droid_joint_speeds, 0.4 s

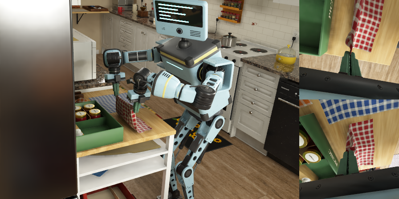R joints 106 24 -70 92 -91 95 -22, 517 -54 147, -1 23 -97, -100 1 2, 2. L joints 112 44 -78 97 98 -90 -37, 521 190 148, -1 -24 -97, -100 2 1, 2. Torso joints 426. Base. Camera 1272 1507 848, -49 -78 -39, -86 51 6

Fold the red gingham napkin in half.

[-0.03, 0.00, -0.03, -0.01, -0.05, -0.03, -0.02, 1.00, -0.03, -0.01, -0.02, 0.00, -0.05, 0.03, -0.01, 1.00, 0.000, 0.000, 0.000, 0.000]
